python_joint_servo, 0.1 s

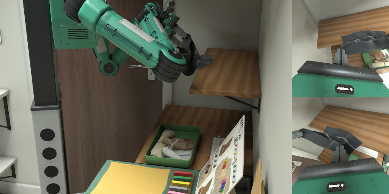R joints 56 32 -73 138 17 -99 73, 490 -58 1231, 75 17 -64, 21 -98 -1, 2. L joints 14 3 -9 133 18 -92 -25, 557 136 1229, 73 -36 -59, -59 -77 -26, 2. Torso joints 883. Base. Camera 113 -1744 1629, 12 93 -35, 99 -13 -1
right.servo_j([0.970, 0.551, -1.273, 2.412, 0.296, -1.730, 1.271])
right.gripper.move(0.002)
left.servo_j([0.237, 0.048, -0.153, 2.316, 0.309, -1.603, -0.439])
left.gripper.move(0.002)
torso.move(0.883)
base.move(0.000, 0.000, 0.000)

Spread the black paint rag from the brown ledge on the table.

right.servo_j([0.939, 0.522, -1.321, 2.388, 0.207, -1.730, 1.293])
right.gripper.move(0.003)
left.servo_j([0.169, 0.050, -0.132, 2.316, 0.290, -1.512, -0.457])
left.gripper.move(0.003)
torso.move(0.882)
